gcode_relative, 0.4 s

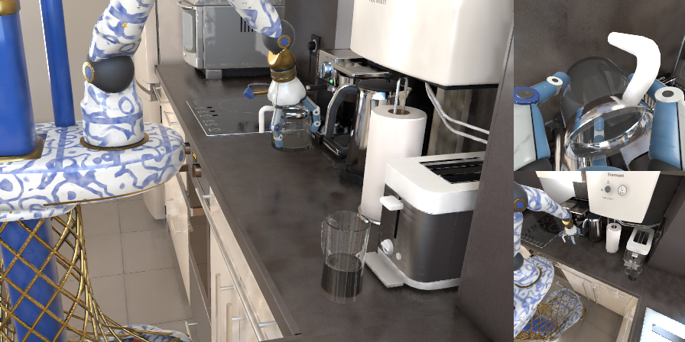R 492 -41 92, 24 21 -95, 73 60 32, 97, tips 0 -60 147, 48 27 147, -48 27 146. Camera 54 -1245 495, 26 89 -38, 96 -27 2

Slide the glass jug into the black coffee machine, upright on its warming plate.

G91 G1 X39.5 Y30.6 Z-32.7 A0.0 B0.4 C-2.1 S82.5
